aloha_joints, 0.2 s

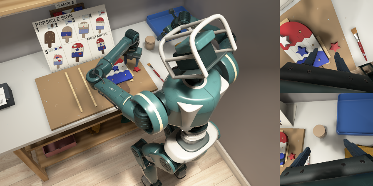R joints 59 57 -42 122 -117 96 45, 479 -256 160, 50 5 -87, 9 -100 0, 110. L joints 81 13 -78 88 -99 100 22, 461 7 82, 0 1 -100, -77 -64 -1, 55. Torso joints 363. Base. Camera -318 565 1158, 44 -36 -82, -59 -81 4
[1.412, 0.234, -1.358, 1.528, -1.737, 1.748, 0.386, 0.50, 1.028, 0.992, -0.728, 2.126, -2.035, 1.680, 0.786, 1.00, 0.363, 0.000, 0.000, 0.000]

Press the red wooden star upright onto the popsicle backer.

[1.403, 0.162, -1.366, 1.527, -1.746, 1.749, 0.561, 0.50, 1.028, 0.991, -0.728, 2.126, -2.036, 1.680, 0.786, 1.00, 0.363, 0.000, 0.000, 0.000]
